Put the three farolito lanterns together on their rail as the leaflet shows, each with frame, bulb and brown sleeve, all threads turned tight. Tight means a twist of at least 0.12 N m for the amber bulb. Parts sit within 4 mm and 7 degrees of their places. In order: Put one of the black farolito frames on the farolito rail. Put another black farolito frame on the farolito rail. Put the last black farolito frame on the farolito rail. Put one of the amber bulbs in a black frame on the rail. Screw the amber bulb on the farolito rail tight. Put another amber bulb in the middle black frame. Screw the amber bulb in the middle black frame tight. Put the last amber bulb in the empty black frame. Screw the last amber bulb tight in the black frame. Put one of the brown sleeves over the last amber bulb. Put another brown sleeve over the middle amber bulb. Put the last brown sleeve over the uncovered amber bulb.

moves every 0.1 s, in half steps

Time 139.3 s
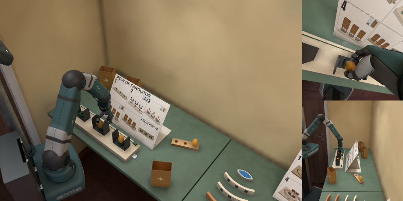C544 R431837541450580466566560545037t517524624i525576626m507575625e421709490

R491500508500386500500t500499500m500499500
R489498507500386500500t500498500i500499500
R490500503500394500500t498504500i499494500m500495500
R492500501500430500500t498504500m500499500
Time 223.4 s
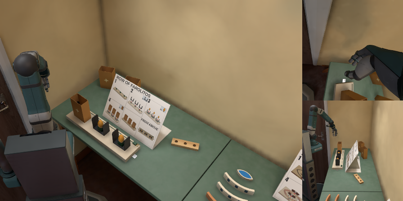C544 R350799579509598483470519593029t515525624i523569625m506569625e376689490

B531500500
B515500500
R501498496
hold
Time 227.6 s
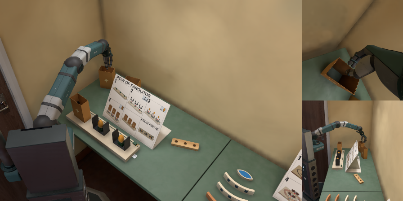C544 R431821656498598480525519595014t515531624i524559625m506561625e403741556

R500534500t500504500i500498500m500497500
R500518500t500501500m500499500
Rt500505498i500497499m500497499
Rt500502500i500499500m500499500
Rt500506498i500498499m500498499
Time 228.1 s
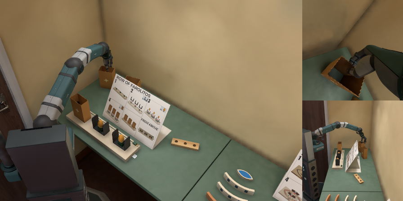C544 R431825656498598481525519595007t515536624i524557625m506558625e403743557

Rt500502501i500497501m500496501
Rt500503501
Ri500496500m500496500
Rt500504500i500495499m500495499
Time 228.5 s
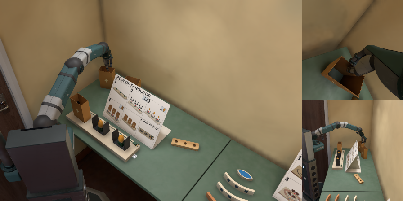C544 R431825656498598481525519595001t515538625i524554626m506554626e403743557

Rt500502499i500498499m500499499
Rt500506498i499498499m500498499
Rt501510496i499496498m500497498
Rt501511496i499495498m500495498
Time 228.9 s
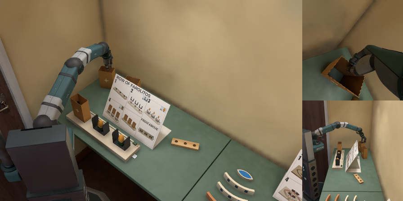C544 R431825656498598481525519595000t515539624i524553625m506553625e403743557

hold
hold
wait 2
R500496500
R500492500
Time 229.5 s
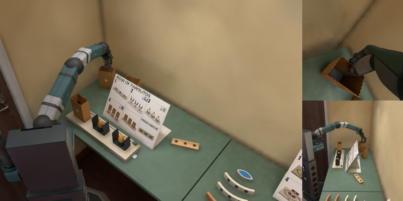C544 R431825656498598481525519595000t515540624i524553625m507553625e403742557

R500486500
R500482500
hold
R500494500
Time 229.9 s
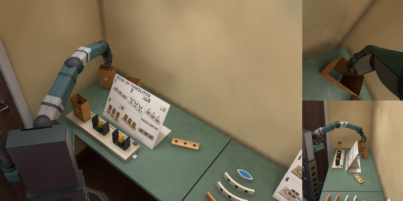C544 R431822656498598481525519595000t515540624i524553625m507553625e403741557

hold
hold
R500490500t501508497i499496499m499496498
R500480500t501507498i499497499m499497498
R500476494t501506498
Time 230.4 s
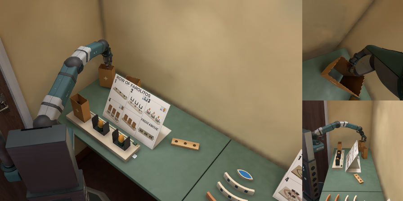C544 R431820656498598481525519595000t516540624i524553625m506553625e403741556

R499478485m500498499
R500464472500502500500t501506498i499498499
R498448459499504502500t501505498
R497428444501506503500
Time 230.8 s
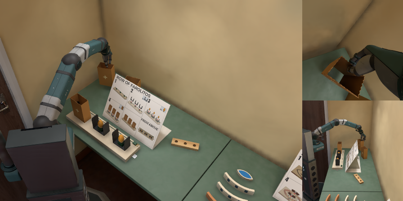C544 R431814652498598481526519595000t516539624i524553625m507553625e402731552

R497420433499506502500
R497414427499506502500t500505499
R497414427499506502500
R496416424499506502500i500498500
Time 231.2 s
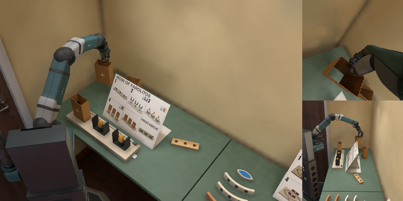C544 R430798638496598482530518594000t516539624i523553625m507553625e399712538

R497420420499506502500
R500424419499508502500
R501426415499508502500
R501432411499508502500
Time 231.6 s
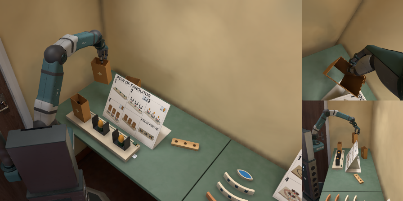C544 R429780620494598483535518592000t515539624i524553626m507553625e395699521

R501438404499510502500
R502446401499510502500
R505456398499510502500
R509468395498512499500
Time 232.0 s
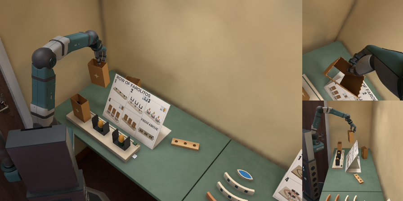C544 R429768599493599485542517589000t515539624i524553626m507553625e389690502

R509480393498512499500
R510496391498512499500
R513512390498514499500
R516528393498514499500
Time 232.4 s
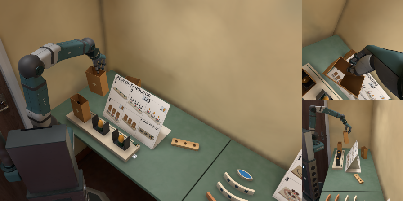C544 R431767577492599486550517585000t515539624i524553626m507553625e381687484

R516542397498514499500
R518556404496512499500
R518562411497512497500
R517562423497510497500
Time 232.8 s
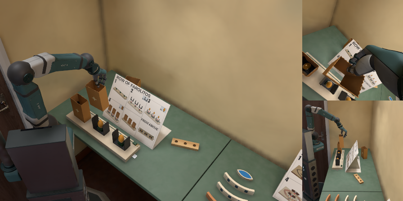C544 R433778557491599486558516580000t515539624i524553626m507553625e374687475

R516556438497510497500t501505498m500499500
R514544456
R510530472498504499500
R505514485
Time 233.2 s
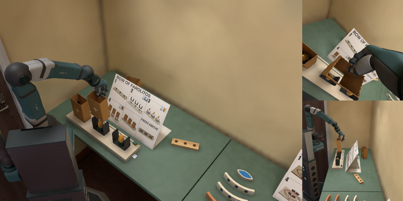C544 R435788548492599485562517577000t516539624i524553626m507554626e373687474

hold
hold
hold
hold
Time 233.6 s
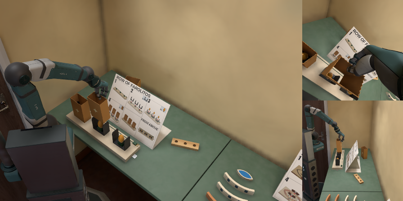C544 R435788547492599485562517576000t516539624i524553626m507554626e373687474

hold
hold
R501506498497502503500
R500514500493504508500
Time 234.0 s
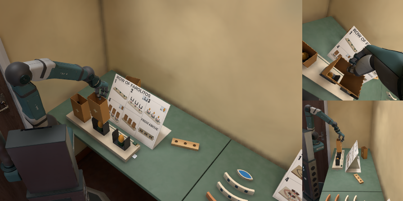C544 R435789547490598484563519576000t516539624i524553626m507554626e373687475

R502520501
R502524501497502503500
R500526500
R500526500
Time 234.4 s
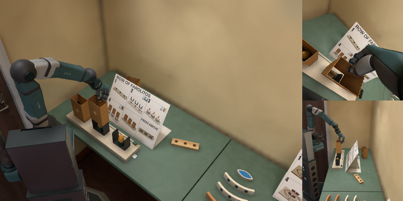C544 R435794547487597482563522574000t516539624i524553626m507554626e377687479

R500530500
R500534500
R500534500
R500530500
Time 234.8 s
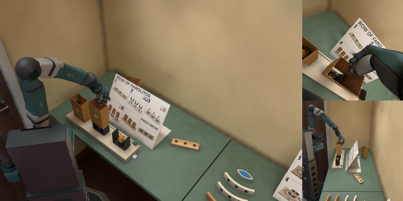C544 R435801547487597482563522574000t516539624i524553626m507554626e380687482

R500516500
hold
R500500500
hold
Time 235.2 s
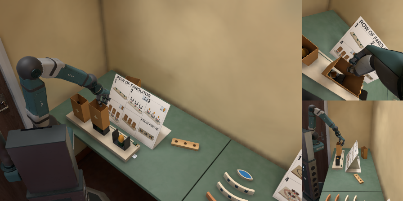C544 R435802547487598482563522574000t516539624i524553626m507554626e381687484

R500500500
hold
hold
R500512500
R500526500
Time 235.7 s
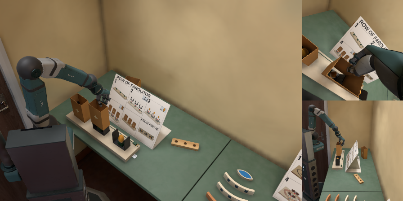C544 R435803547487598482563522574000t516539624i524553626m507554626e382687484

R500540500
R500546500
R500546500
R500542500
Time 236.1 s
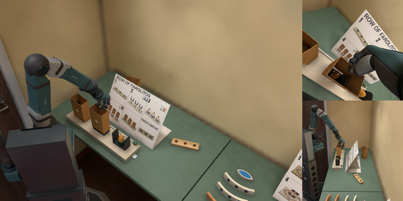C544 R435812547487597482563522574000t516539624i524553626m507554626e388688490

R500534500
R502526501
R502514501
R500504500
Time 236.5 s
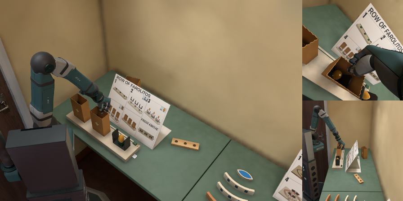C544 R436818547487597482563522574000t516539624i524553626m507554626e391689494

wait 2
Rt501503499
R500500500t500501500i500499500m500499500
Rt500499500i500501500m500501500
Rt500497500i500504500m500504500
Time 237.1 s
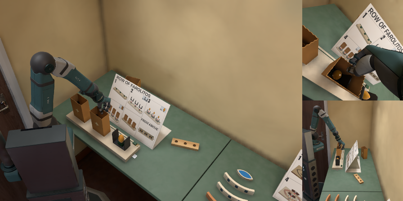C544 R436818547487598482563522574001t516537624i524554626m507554626e391689494

Rt500495500i501507501m500506500
Rt500486500i500517500m500515500
Ri500513500m500512500
Rt500493500i499508499
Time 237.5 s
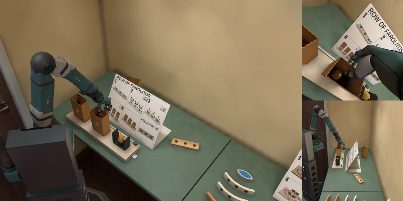C544 R436818547487597482563522574028t516525624i524568626m507568625e391689494

hold
hold
E488501
E465504
E432507
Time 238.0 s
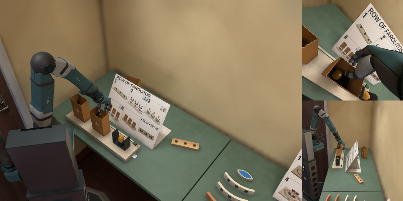C544 R436818547487598482563522574029t516525624i524569625m507569625e391689494

Rt499500500 E399510
E371513
E352515
E345516
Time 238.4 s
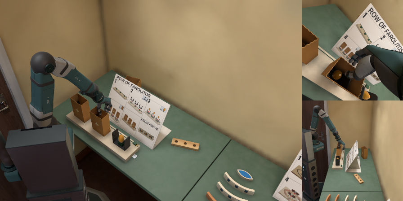C544 R436818547487598482563522574029t515525624i524569625m507569625e391689494

E349516
E364514
E390511
E424508
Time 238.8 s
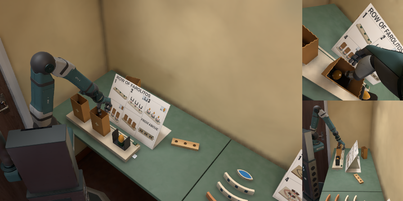C544 R436818547487598482563522574029t515525624i524569625m507569625e391689494

hold
hold
hold
hold
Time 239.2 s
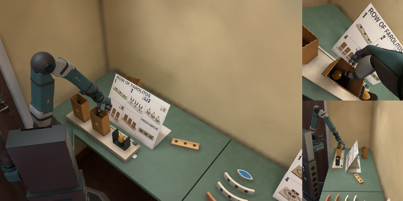C544 R436818547487598482563522574029t515525624i524569625m507569625e391689494

hold
hold
hold
R500488500
R500474500
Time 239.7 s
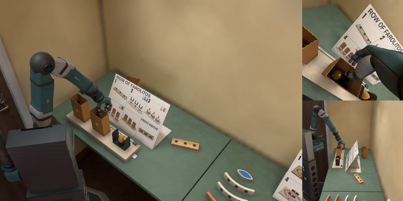C544 R436816547487598482563522574029t515525624i524569625m507569625e391689494

R500460500
R501452506500498500500
R509444525500496500500
R519440545498492499500
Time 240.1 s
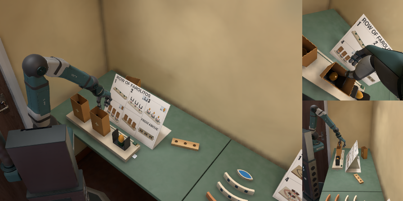C544 R436807549488598482562522575029t515525624i524569625m507569625e386688488

R527434566498488499500
R535432582500486497500
R539436593500486497500
R542442600500486497500
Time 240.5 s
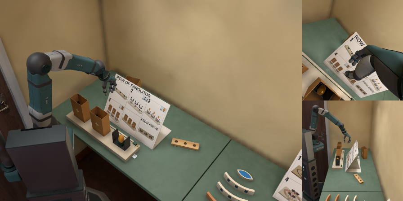C544 R445792567492598479554522581029t515525624i524569625m507569625e388688492

R546452604500488497500
R548460605500488497500
R550468606501488496500
R551472607501488496500
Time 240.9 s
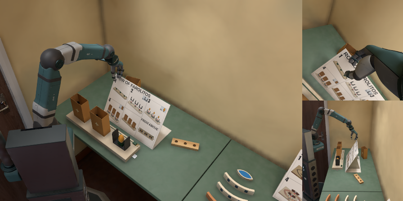C544 R455784589496597478547521586029t515525624i524569625m507569625e397693506

R553480609501488496500
R556486608501490496500
R556492608501490496500
R555500605501490496500
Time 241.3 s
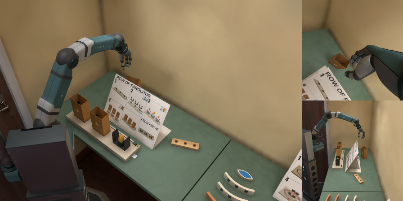C544 R467781612500597477541521589029t515525624i524569625m507569625e408704523

R549520593501490496500
R543544579501492496500
R532576557
R522602540501498498500
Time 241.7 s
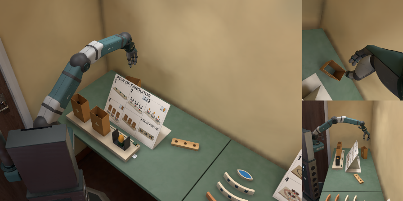C544 R475789626502597476537521590029t515525624i524569625m507569625e417721537

R512608524501498498500
R506600512
R502576504
R500548500
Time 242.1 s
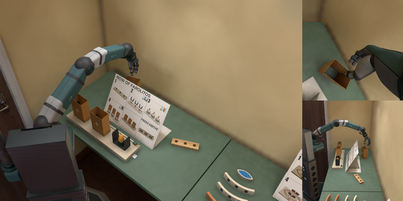C544 R477811629503597476536521591029t515525624i524569625m507569625e420730542

R501522498
R501508498
hold
hold
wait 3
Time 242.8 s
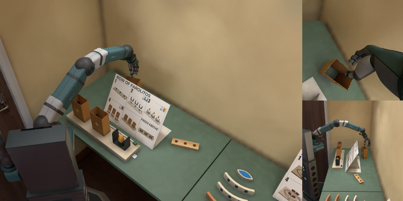C544 R477812629503597477536521591029t515525624i524569625m507569625e421731543

R499510502
R496524502t500506500i500494500m500494500
R497542500t500510500i500489500
R500550500t500505500i500495500m500494500
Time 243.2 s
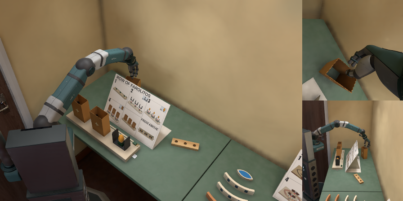C544 R476817629503597477536521591020t515530624i524564626m507565626e421733544

R500546500t500504500i500495500m500494500
R500534500t500501499i500498499m500498499
R500518500t501506499i500496499m499497499
Rt500501500i500499500
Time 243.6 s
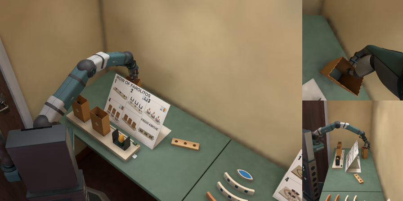C544 R476825629503597477536521591010t515534624i524559625m507560625e422736545

Rt500504499i500498500m500497499
Rt500502501i500497501m500497501
Rt500503501i500496500m500497501
Rt500502501i500495500m500496501
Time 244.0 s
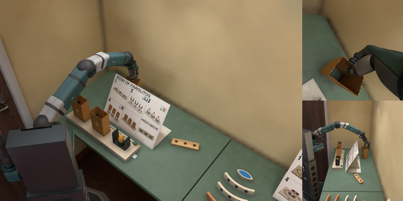C544 R476825629503597477536521591003t515538625i524555626m506556626e422736545

Rt500505500i500494500m500495500
Rt500503500i500498500m500499500
Rt500505498i499498498m500499498
Rt501509496i498496497m500497497
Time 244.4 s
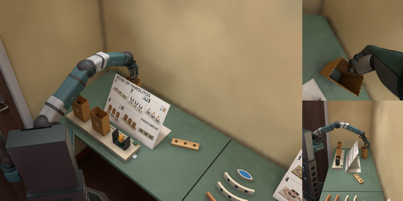C544 R476825629503597477536520591000t515539625i524553626m506554625e422736545

Rt501511496m500496498
hold
R500494500i499495498
R499490502
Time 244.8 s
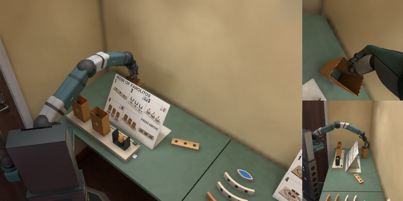C544 R477824629503597477536520591000t515540624i523554625m507554625e422736545

R499486502
R498484499
hold
R500494500
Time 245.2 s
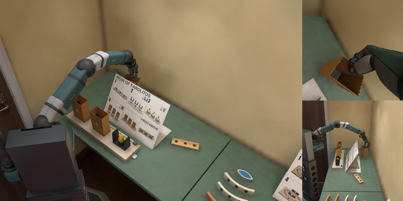C544 R476822629503597477536520591000t515540624i524554625m507554625e421735544

hold
hold
R500488500
R501478498t501507498i499496499m499497499
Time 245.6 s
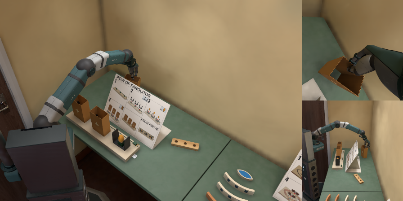C544 R476821629503597477536521591000t515540624i524554625m507554625e421734544

R500470500t500506498
R500466500t500505498m500498499
R500446500
R500424500t501505498i500497498
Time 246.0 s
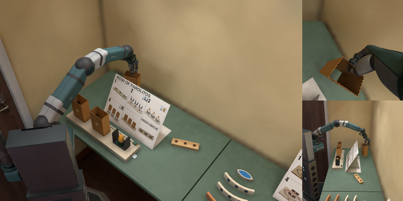C544 R477811629503597477536520591000t515539624i523553625m507554625e420731543

R498402499i500498499
R498392499m500499500
R500386500t500505499
R501386498
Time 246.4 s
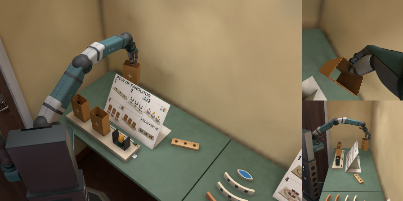C544 R476788629503597477536520591000t515539624i524554625m507554625e419726540

R501386496
R500386490t500504499
R498390476500502500500
R497398458500504500500
